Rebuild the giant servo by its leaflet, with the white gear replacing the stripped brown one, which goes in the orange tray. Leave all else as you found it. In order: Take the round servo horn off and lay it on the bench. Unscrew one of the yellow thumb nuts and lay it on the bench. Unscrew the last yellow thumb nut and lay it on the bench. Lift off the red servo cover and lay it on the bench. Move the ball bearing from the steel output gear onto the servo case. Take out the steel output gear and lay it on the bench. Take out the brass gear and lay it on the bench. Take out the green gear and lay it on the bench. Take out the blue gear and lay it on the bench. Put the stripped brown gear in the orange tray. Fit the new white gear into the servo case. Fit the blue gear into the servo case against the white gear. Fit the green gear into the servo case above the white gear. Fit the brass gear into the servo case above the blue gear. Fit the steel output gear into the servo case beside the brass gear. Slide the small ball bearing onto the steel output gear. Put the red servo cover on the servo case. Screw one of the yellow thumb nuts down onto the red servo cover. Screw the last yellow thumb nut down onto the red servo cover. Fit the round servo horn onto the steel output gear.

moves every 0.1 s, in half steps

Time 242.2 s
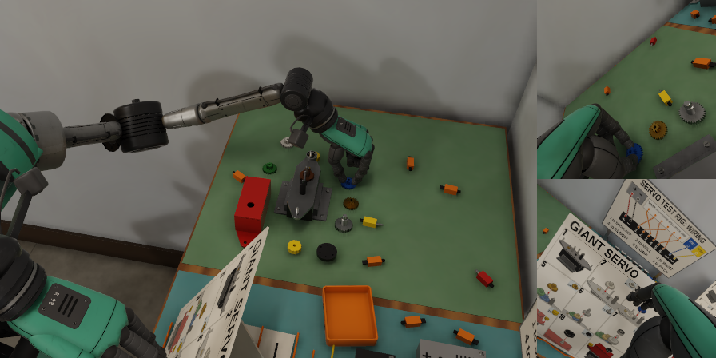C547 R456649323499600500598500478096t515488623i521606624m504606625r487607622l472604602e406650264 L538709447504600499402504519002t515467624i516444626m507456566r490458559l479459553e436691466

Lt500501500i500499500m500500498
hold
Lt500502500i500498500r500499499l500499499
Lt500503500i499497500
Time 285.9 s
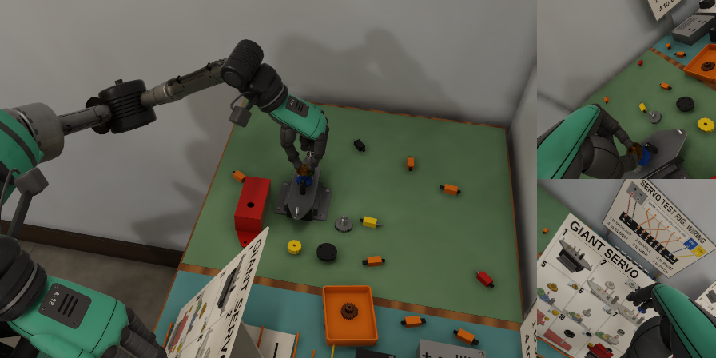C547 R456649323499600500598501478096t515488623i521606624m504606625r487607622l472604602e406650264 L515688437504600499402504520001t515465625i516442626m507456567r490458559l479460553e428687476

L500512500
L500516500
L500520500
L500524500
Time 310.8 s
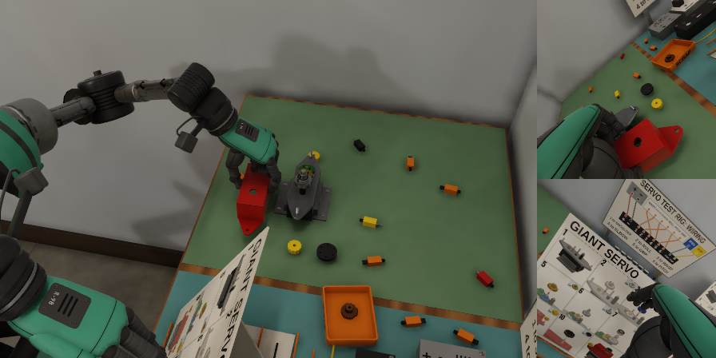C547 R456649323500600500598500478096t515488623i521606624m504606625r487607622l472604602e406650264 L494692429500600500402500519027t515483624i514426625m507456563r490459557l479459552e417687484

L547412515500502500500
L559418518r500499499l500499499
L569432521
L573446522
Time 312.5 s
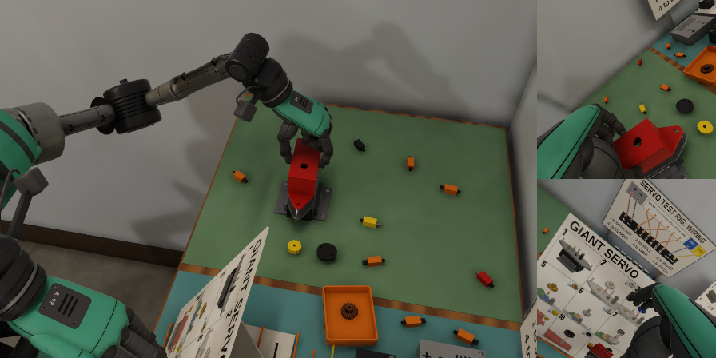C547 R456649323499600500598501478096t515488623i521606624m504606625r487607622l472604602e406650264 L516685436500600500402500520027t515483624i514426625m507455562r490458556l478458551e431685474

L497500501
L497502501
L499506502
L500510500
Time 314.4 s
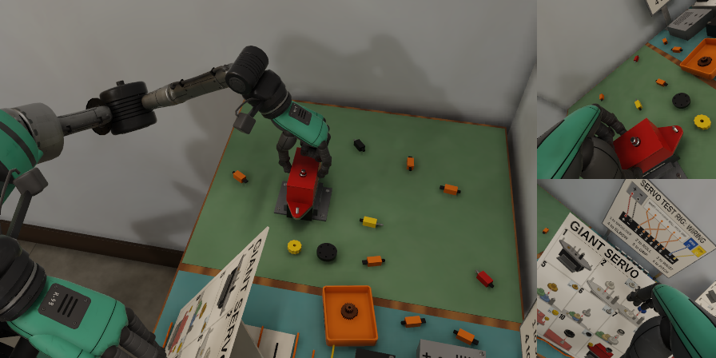C547 R456649323499600500598501478096t515488623i521606624m504606625r487607622l472604602e406650264 L515691436500600500402500520030t514484624i514423626m507455562r490458556l478458551e429687475

L500502500t500502500i500499499
Lt500503500i500498500
Lt500504500i500495500m500501504r500500503l500501503
Lt501502500m500502507r500501503
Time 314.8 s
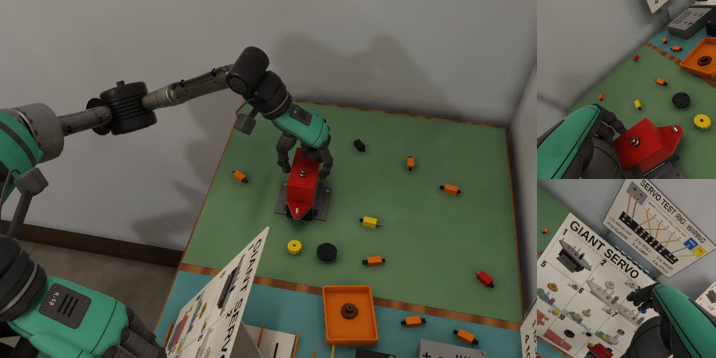C547 R456649323499600500598501478096t515488623i521606624m504606625r487607622l472604602e406650264 L515692436500600500402500521035t514488624i514420625m507456565r490458558l478459552e429687475

Li501498500m500501508r500502507l501502506
Lm500500506r500501505l500501503
L499488502m500500505r500500504l500500503
L499468502r500500502l500500502
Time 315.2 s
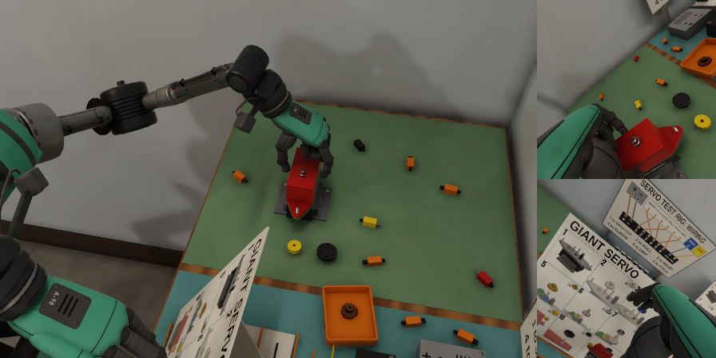C547 R456649323499600500598501478096t515488623i521606624m504606625r487607622l472604602e406650264 L515690436500600500402500521035t515488624i515419625m507457573r490460564l478460557e429687475

L502456508498500499500t500495500i500506500r500500503l501501503
L504460521497500501500t500494500i500510500
L509474546493500503500i500505500
L514490572489500503500t500496500i500504500
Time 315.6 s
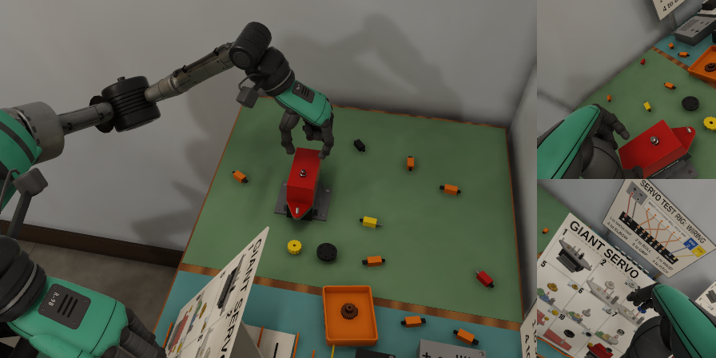C547 R456649322500600500598500478096t515488623i521606624m504606625r487607622l472604602e406650264 L516684441499600498402500521026t515483624i515426626m507457574r490460566l479461559e431684475

L516510588485500502500t500497500i500502500
L518530589485498502500t500497500
L516548580485498502500t500499500i500503500
L513564567485498502500t501492499i501509498m500500499r500500499l500500499
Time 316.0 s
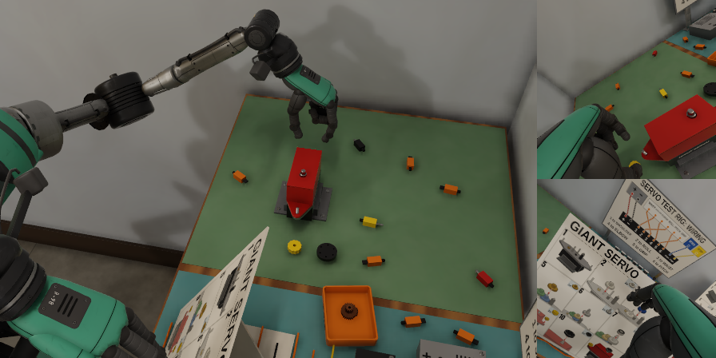C547 R456649323499600500598500478096t515488623i521606624m504606625r487607622l472604602e406650264 L520690459497599485402500520021t515480624i515430626m507457574r490460566l479461559e427684478

L508570547487498502500t500499500i500502500m499500500r499500500l500500501
L505566526492500502500t500499500i500497500r499500500l500500501
L501548510494500501500i499495501m500500501r500500501
L501526503
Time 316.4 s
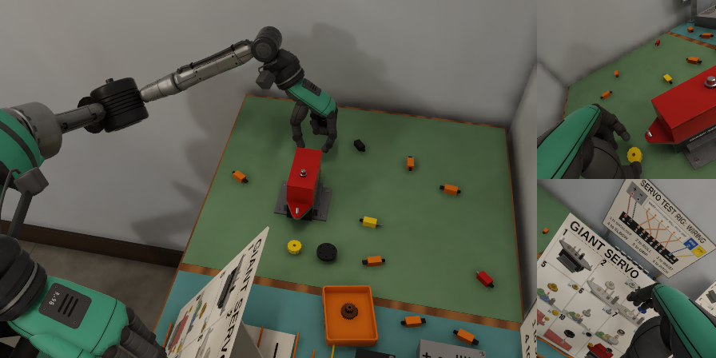C547 R456649323499600500598501478096t515488623i521606624m504606625r487607622l472604602e406650264 L521702464496598479402500520019t515477624i515429625m506457574r490460566l478461560e423688479

L500510500
hold
hold
hold
L502504501
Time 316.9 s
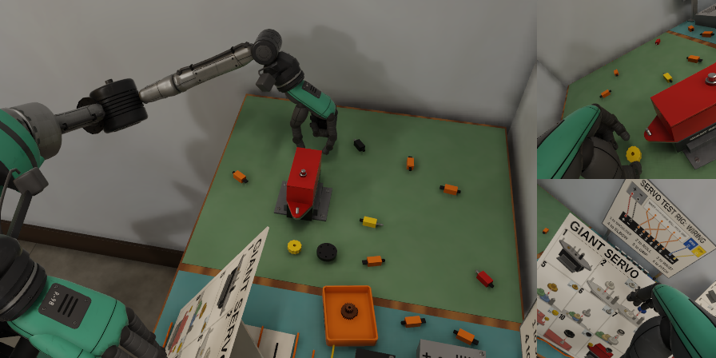C547 R456649323499600500598500478096t515488623i521606624m504606625r487607622l472604602e406650264 L521703464496598479402500520019t515477624i515428626m506457574r490460567l479461560e423689479

L503510502
L503516502
L500518500e494500506
L500520500
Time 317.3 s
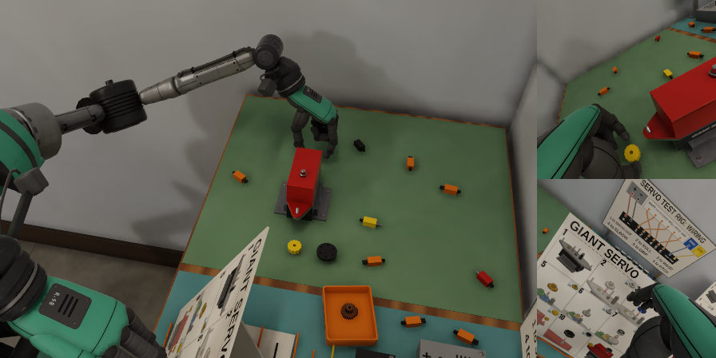C547 R456649323499600500598501478096t515488623i521606624m504606625r487607622l472604602e406650264 L522707464496598479402500520019t515477624i515428626m506457574r490460567l479461560e422690480

L499516502
L500510500
hold
hold
Lt499498501i500504500
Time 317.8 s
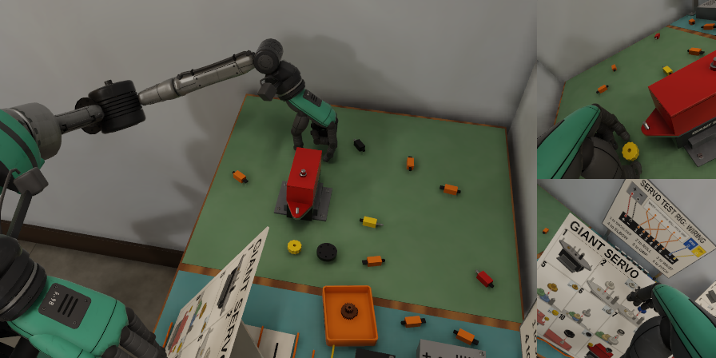C547 R456649323499600500598500478096t515488623i521606624m504606625r487607622l472604602e406650264 L522709464496598479402500520019t515477624i515428626m506457574r490460567l479461560e422690480

Lt499495501i500506500
Lt500495500i500506500
Lt500494500i500506500
Lt500494500i500506500
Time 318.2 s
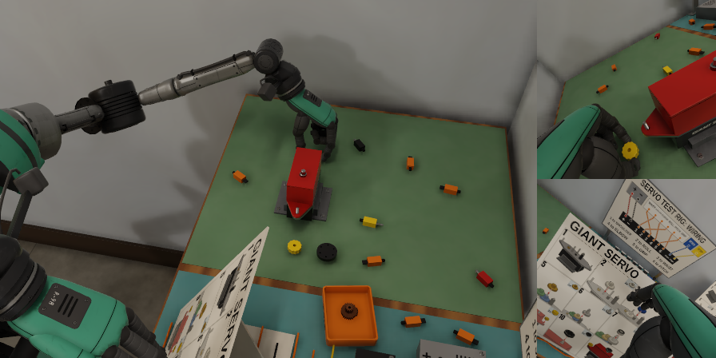C547 R456649323499600500598501478096t515488623i521606624m504606625r487607622l472604602e406650264 L522708464496598479402500520011t515472625i515435626m506457574r490460567l479461560e422690480

Lt500499499i500503499r500500499
Lt501495498i501507498m500500499r500500498l500500498
Lt501491497i502510497m500500497r500500497l501500497
Lr500500497
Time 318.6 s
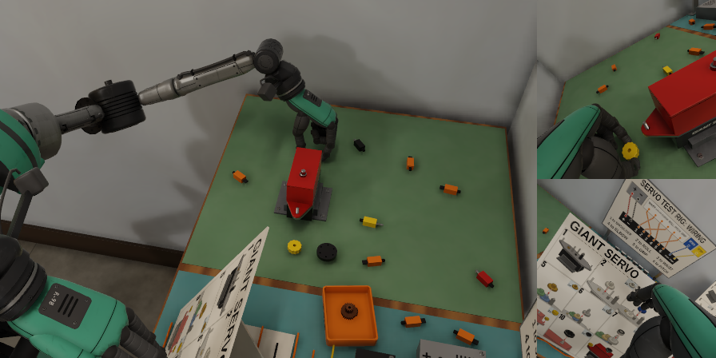C547 R456649323499600500598501478096t515488623i521606624m504606625r487607622l472604602e406650264 L522709464496598479402500520010t515472624i515437626m507457572r490460564l479461558e422690480

Lt500490498m500500497r500500497l501499497
Lm500500497r500500497
Lm500500497r500500497l500500498
Lt501491498m500500497r500500497l500500498
hold
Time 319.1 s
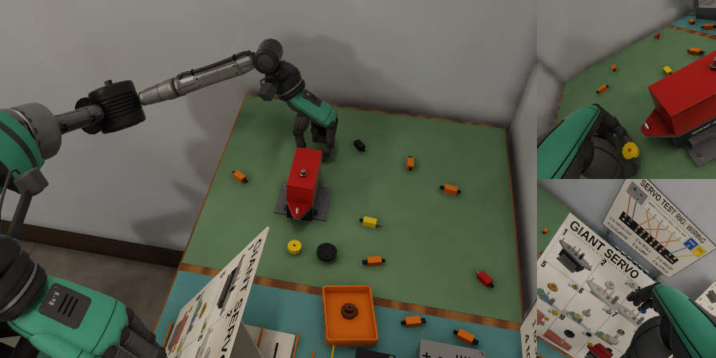C547 R456649323499600500598501478096t515488623i521606624m504606625r487607622l472604602e406650264 L522709464496598479402500520010t515472624i516436626m507457568r490460560l479460555e422690480

L498494499m500500497r500499497l500499498
L498484499
L499456497m500500497l500499498
L498428492m500499498r500499498
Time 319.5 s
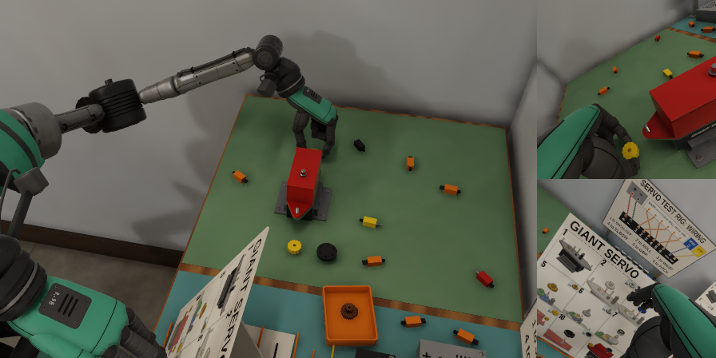C547 R456649323499600500598501478096t515488623i521606624m504606625r487607622l472604602e406650264 L522705464496598479402500520010t515472624i516436626m507456565r490459557l478459552e423689480

L494412475
L489418460
L490452456m500499499r499498499l500499499
L492488460
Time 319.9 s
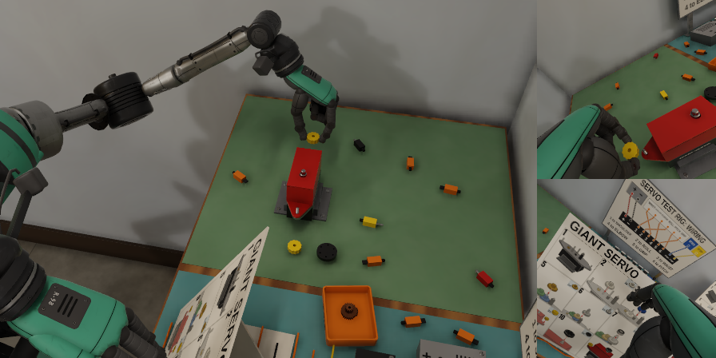C547 R456649322500600500598500478096t515488623i521606624m504606625r487607622l472604602e406650264 L520690457496598479402501519011t515472624i516436626m507455563r490458556l478458551e426685478

L494510475
L498512492
hold
hold
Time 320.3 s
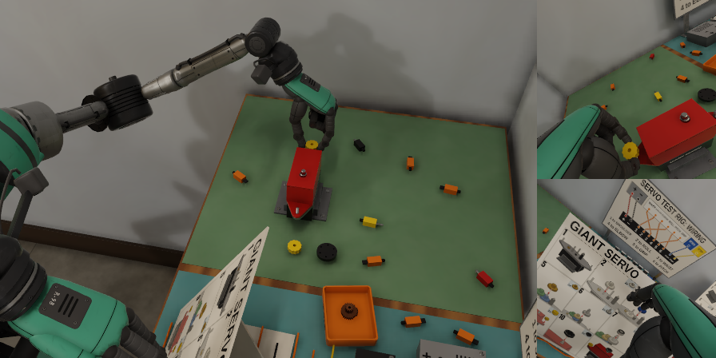C547 R456649323499600500598501478096t515488623i521606624m504606625r487607622l472604602e406650264 L519692454496598479402500519011t515472624i516436626m507455563r490457555l478458551e426686478

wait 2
L497500501
L497502501t502492498i501508498r500500501l501501501
L499502502m500500501
L500504500
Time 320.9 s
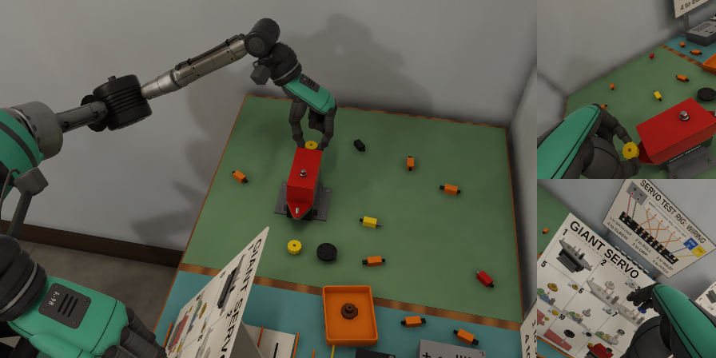C547 R456649323499600500598500478096t515488623i521606624m504606625r487607622l472604602e406650264 L519692454496598479402500520011t516472624i516436626m507455563r490457556l478458551e425686479

L500508500t500492498
L500512500
L499512502
L497512501
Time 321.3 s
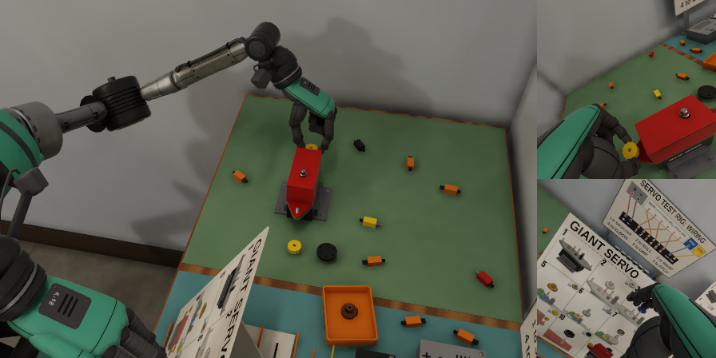C547 R456649323499600500598501478096t515488623i521606624m504606625r487607622l472604602e406650264 L519694455496598479402500520011t516472624i516436626m507455564r490457557l478459552e425687479

L498510499
L500508500
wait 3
Lt500495499i500505499
Lt500499500i500501500
Lt500501500i500499500
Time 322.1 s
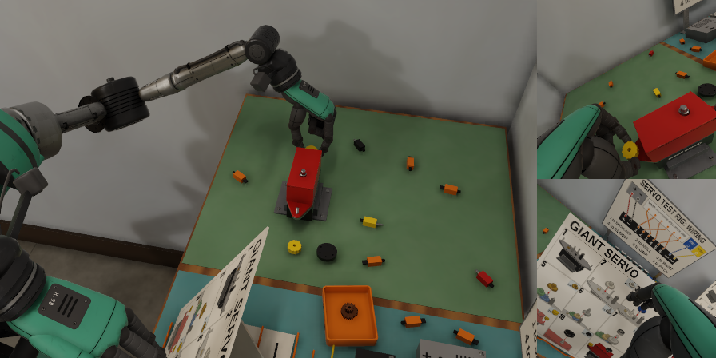C547 R456649322499600500598500478096t515488623i521606624m504606625r487607622l472604602e406650264 L519696455496598479402500520012t516472625i515435626m507455564r490457557l478459552e424688479

Lt500501500i500499500
Lt500502500i500498500
hold
hold
Lt500499500m500501504r500502503l500501502
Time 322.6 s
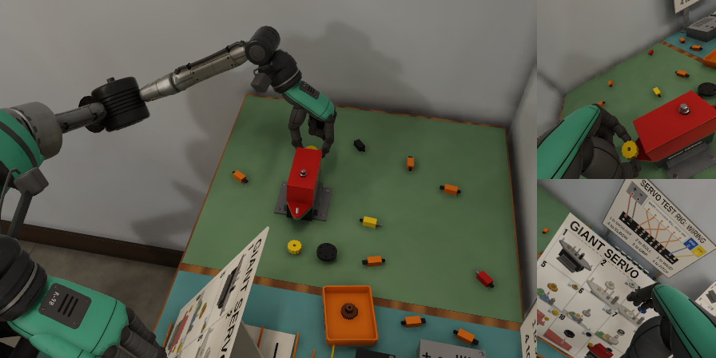C547 R456649323499600500598501478096t515488623i521606624m504606625r487607622l472604602e406650264 L519696455496598479402500520015t515474624i515433626m507455564r490457557l478459552e424688479

L496496500t500499500m500502507r500501504l501503503
L485494498i500500499m500502505r500500504l500502505
L477490495m500501504r500501503
L476492490i500502499r500500502l500500502
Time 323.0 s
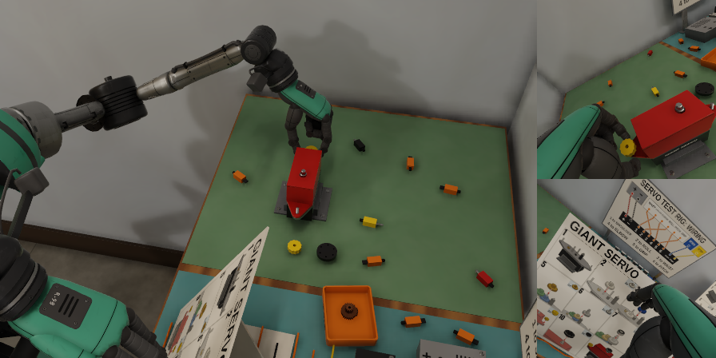C547 R456649323499600500598501478096t515488623i521606624m504606625r487607622l472604602e406650264 L517695454496598479402500519016t516473625i515428626m507457570r490458561l478461556e422688481

L483494485i500506499m499500502r500500502l501500502
L505496480i501510499m499499502r500500502
L526496481i501511499
L537498490i501508499r500501501
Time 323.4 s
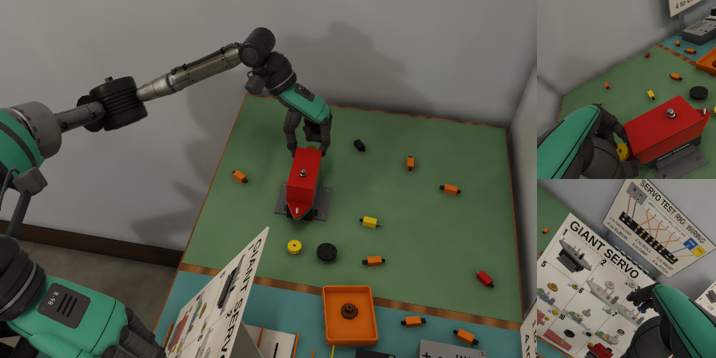C547 R456649323500600500598500478096t515488623i521606624m504606625r487607622l472604602e406650264 L517695451496598479402500520014t516473625i515432626m506457572r490459564l479461558e424688479

L534500502i500501500m500500501r500501501l500500501
L515500514i500498500
L501498522r500500501
L499500525t496496499r500500501
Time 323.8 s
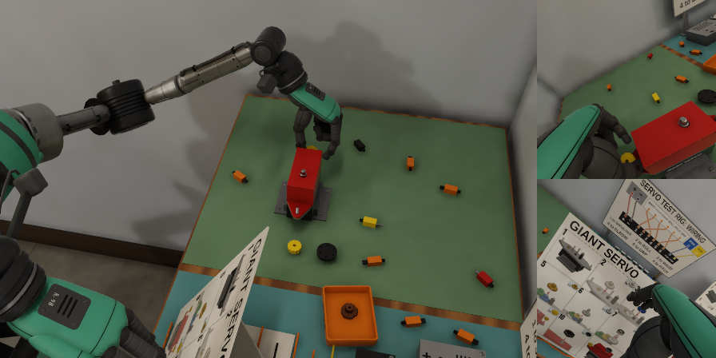C547 R456649322500600500598500478096t515488623i521606624m504606625r487607622l472604602e406650264 L522695452496598479402500520016t520476625i516434625m506457574r490460565l478461559e427687477

L507500528t494495499i499499500
L516500524t492494498
L517500522t492490498
L497502524t494486497
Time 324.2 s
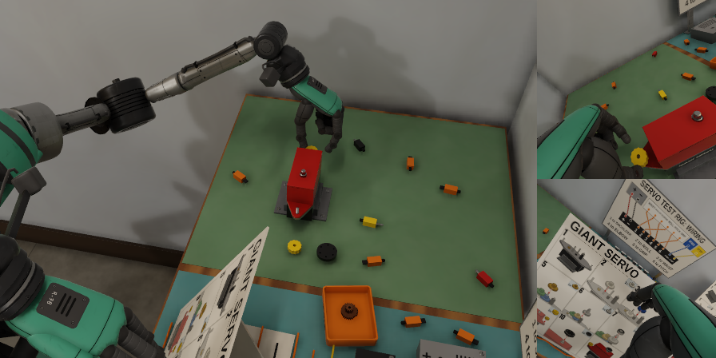C547 R456649323500600500598500478096t515488623i521606624m504606625r487607622l472604602e406650264 L523695456496598479402500519021t515482625i515434625m506457574r490460565l478461559e428686476

L474502524t498487497
L455500512t501496499
L454498498t503503501
L477498484t503505502
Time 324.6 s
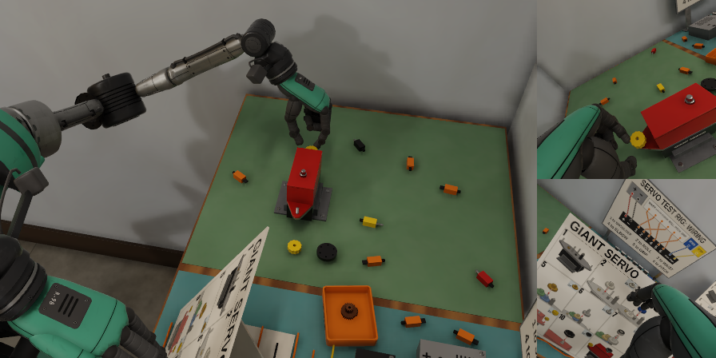C547 R456649323499600500598501478096t515488623i521606624m504606625r487607622l472604602e406650264 L517695459496598479402500519008t512469623i515434625m506457574r490460565l478461559e421687482

L500498477m500500501
L504500470
L496500469i502507499
L486500473i502509499
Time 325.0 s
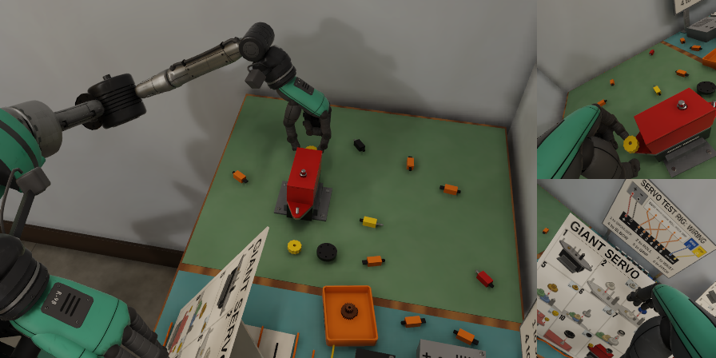C547 R457649323499600500598501478096t515488623i521606624m504606625r487607622l472604602e406650264 L517695455497598480402501519017t514473624i514426626m506457574r490460565l478461559e422687481

L488500478i502511499
L505498480i502513498
L526500481i501513498
L537498490
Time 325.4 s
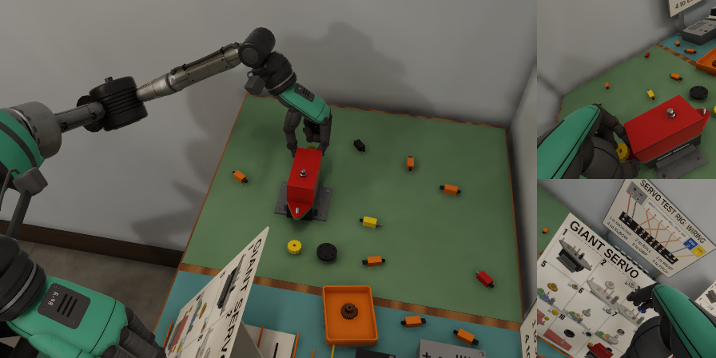C547 R456649323500600500598500478096t515488623i521606624m504606625r487607622l472604602e406650264 L518695451496598479402500519011t514473624i516437625m506457574r490460565l478461559e424688479

L534498502i499498500
L515498514i499494501
L501500522
L500500526t497495499
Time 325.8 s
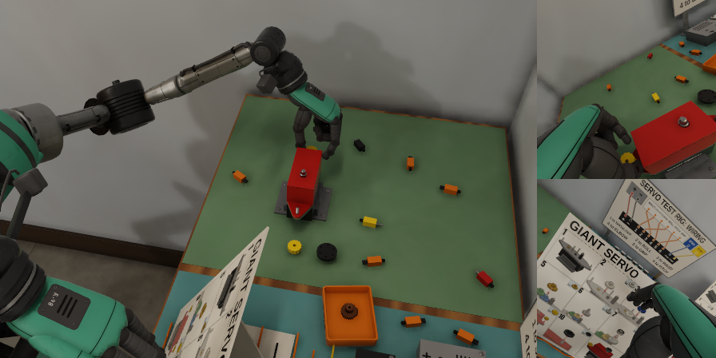C547 R456649322500600500598500478096t515488623i521606624m504606625r487607622l472604602e406650264 L521695452496598479402500520016t519477625i515435625m506456575r490460565l478461559e427687477

L508500526t495494499
L516500524t493493498
L515500521t493489498
L497500524t494486497
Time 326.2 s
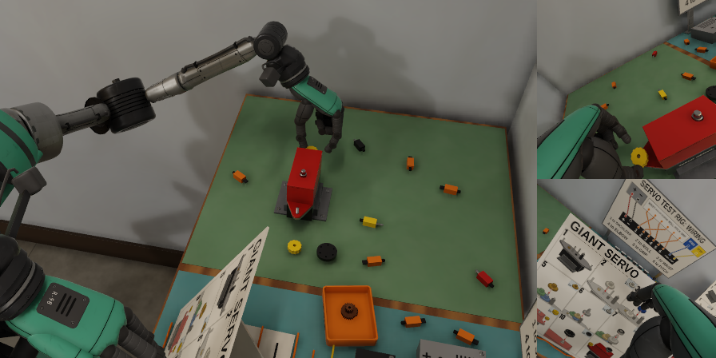C547 R456649323500600500598500478096t515488623i521606624m504606625r487607622l472604602e406650264 L523695457496598479402500519019t514480625i515434625m506456575r490460565l478461559e428686476

L475502522t498487497e469494528
L455500512t501495499
L454498498t503503501r500500501
L476498485t503505502
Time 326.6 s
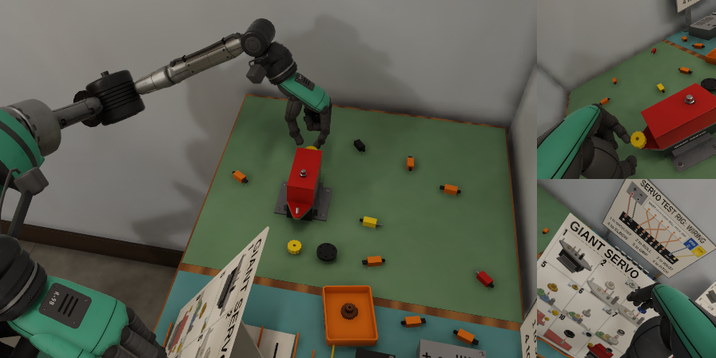C547 R456649323499600500598500478096t515488623i521606624m504606625r487607622l472604602e406650264 L516695459497598480402501519010t513469623i515432626m506456575r490460566l478461559e420686482

L500500477
L504500470i501505499
L497500467i501506499
L486500473i501509499
